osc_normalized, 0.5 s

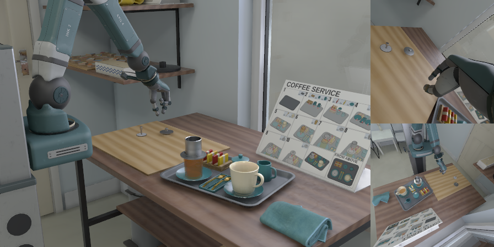R 498 128 166, 0 -3 -100, 96 28 -1, 7, tips 15 30 124, 16 60 124, 6 44 73. Base. Camera -287 -1201 586, 53 79 -29, 83 -56 -2

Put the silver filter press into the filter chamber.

[0.101, 0.749, -0.009, 0.008, -0.002, 0.319, 0.81, -0.007, -0.008, 0.009, -0.007, 0.026, 0.011, 0.001, 0.000, 0.004, 0.000, 0.000, 0.000]
